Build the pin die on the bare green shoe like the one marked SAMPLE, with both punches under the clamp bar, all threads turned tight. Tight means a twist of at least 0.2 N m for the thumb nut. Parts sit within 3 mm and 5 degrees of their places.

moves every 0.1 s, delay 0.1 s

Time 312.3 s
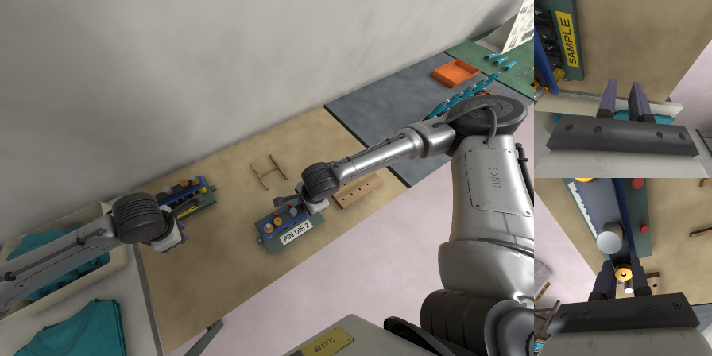C562 R534643300500600500466500594026e609569316 L440630274500600500551500414021e376579224 E476562

R500500503500547500500
R500500503501544500500e503503499
R500500502501528500500
R500500501500511500500
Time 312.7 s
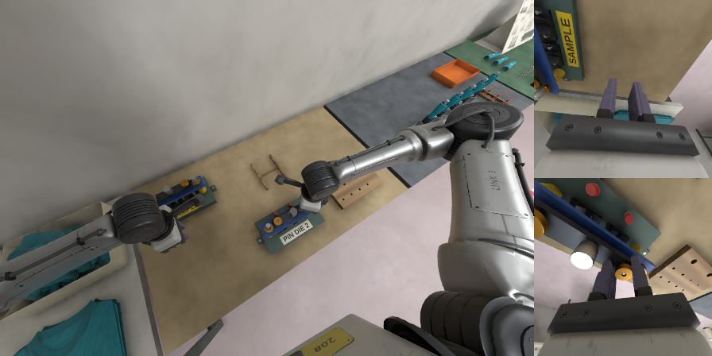C562 R534643301500600500529500596027e610572316 L440630274500600500551500414021e376579224 E476562

hold
hold
R500500500500497500500
R500500499500494500500
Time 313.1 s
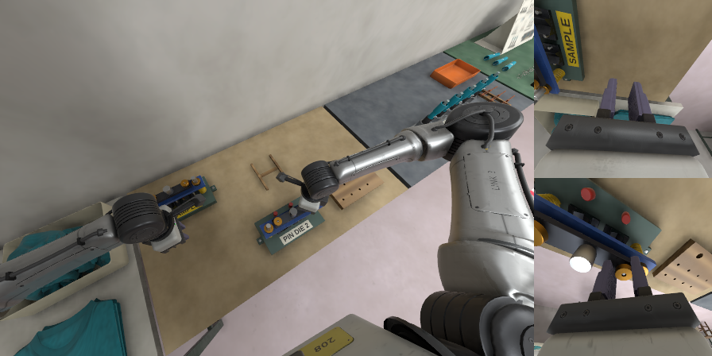C562 R534643301500600500533500594026e610572315 L440630274500600500551500414021e376579224 E476562

R500500498500495500500
hold
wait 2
R500500499499499500510
R500500499499499500508
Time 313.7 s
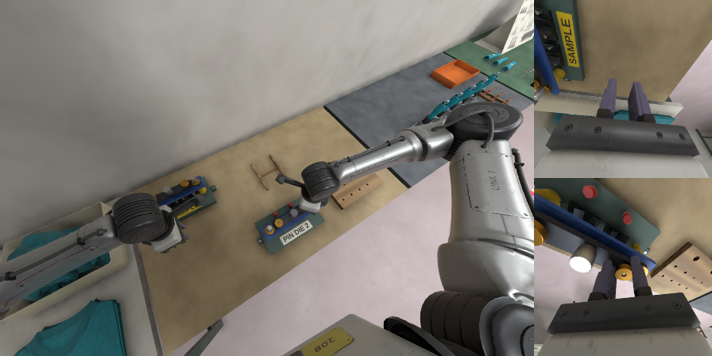C562 R534643301500600501529499596026e610572315 L440630274500600500551500414021e376579223 E476562

hold
hold
hold
hold
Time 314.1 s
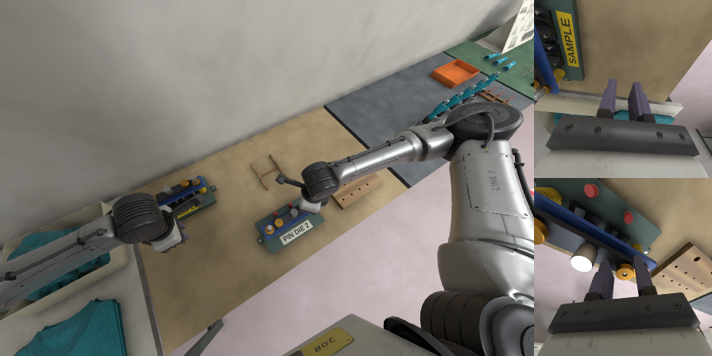C562 R534643300500600500528500596034e610572315 L440630274500600500551500414021e376579224 E476562

R500494501
R500483500
R502473505
R505467515
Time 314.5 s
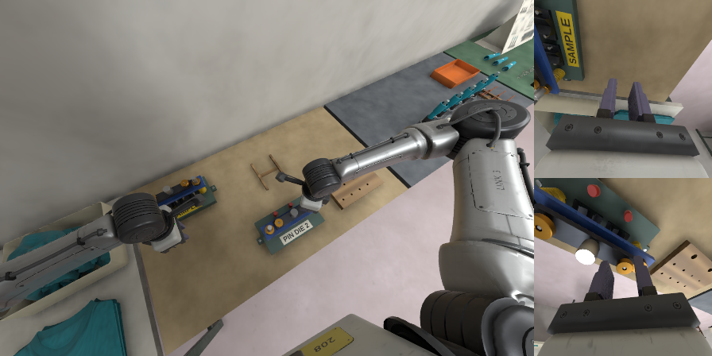C562 R534638301500600500528500596034e611570315 L440630274500600500551500414021e376579224 E476562

R509472525
R513485535
R513497535
R511503528
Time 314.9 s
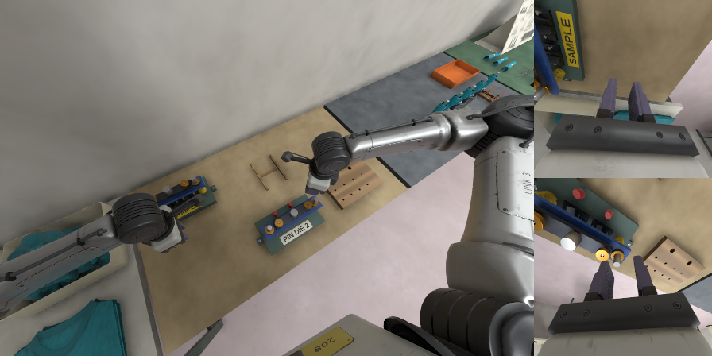C562 R538629313500600500528500596034e617565311 L440630274500600500551500414021e376579223 E476562

R507504517e505499497
R503502507e502498499
Re501497500
hold
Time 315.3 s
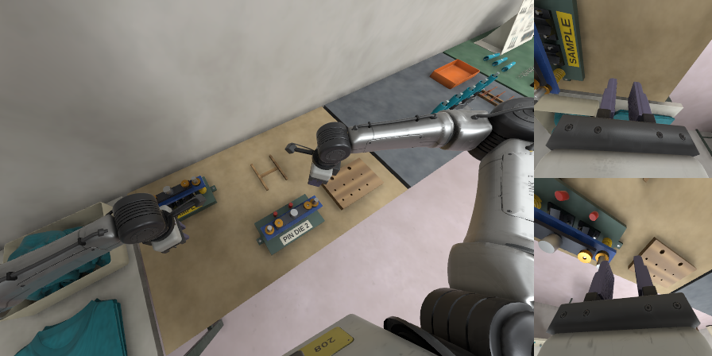C562 R541630319500600500528500596034e620565310 L440630274500600500551500414021e376579223 E476562

hold
R507498509500500500540 L500500500500500500540
R515494519500500500540 L500500500500500500540
R522491528500500500540 L500500500500500500540
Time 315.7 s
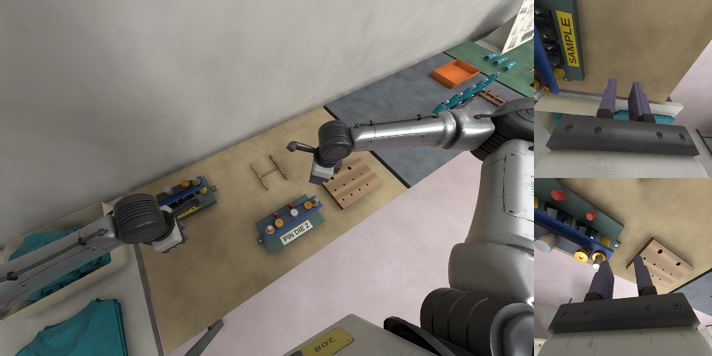C562 R543630322500600500528500596034e621565309 L440630274500600500551500414022e376579224 E476562

R526490533500500500540 L500500500500500500540
R527489535501500500540 L500500500500500500540
R526490534501500500540 L500500500500500500540
R522491529500500500540 L500500500500500500540
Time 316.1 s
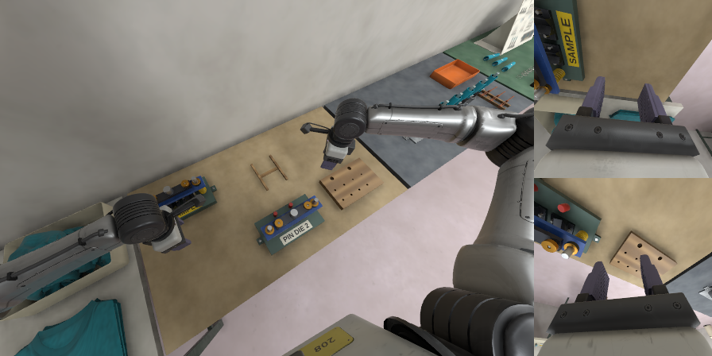C562 R554625336500600500528500596056e627564304 L440631274500600500551500414057e376579223 E476562

R516493521500500500534 L500500500500500500532
R509497511
hold
hold
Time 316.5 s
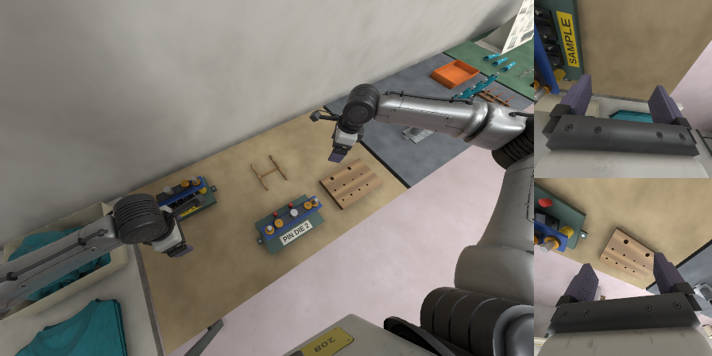C562 R560623344500600500528500596092e629564302 L440631274500600500551500414093e376579223 E476562

hold
hold
hold
hold
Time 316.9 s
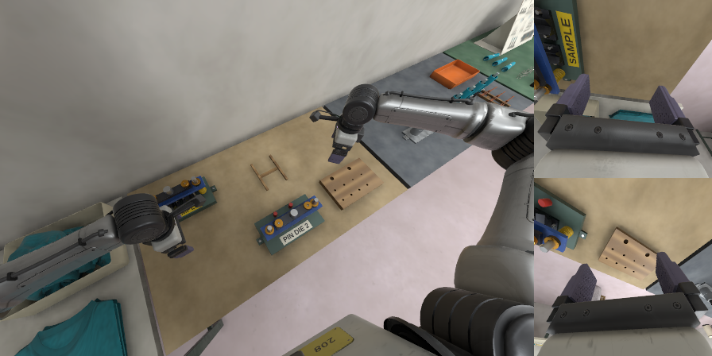C562 R560623344500600500528500596094e630564302 L440631274500600500551500414094e376579223 E476562

hold
hold
hold
hold
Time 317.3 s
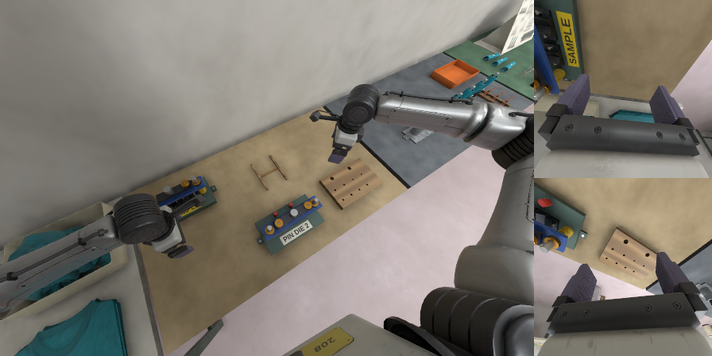C562 R560623344500600500528500596094e629564302 L440631274500600500551500414094e376579223 E476562

done
